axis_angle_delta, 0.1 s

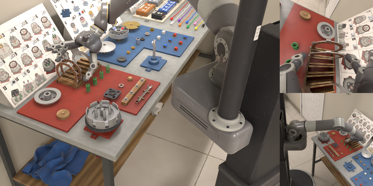R 699 252 79, -5 71 -71, 81 45 39, 128, tips 0 -76 176, 30 125 157, 0 75 179, -30 122 160. Base. Camera -438 689 862, 65 -45 -61, -57 -82 1

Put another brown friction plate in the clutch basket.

position: 0.0 0.4 -0.4; rotation: -0.05 -0.63 -0.78 0.2; gripper: 12.2; thumb: 0.0 0.4 0.0; index: 0.0 0.1 0.1; middle: 0.0 -0.4 0.0; ring: 0.0 0.2 -0.2
base: 0.0 0.0 0.0
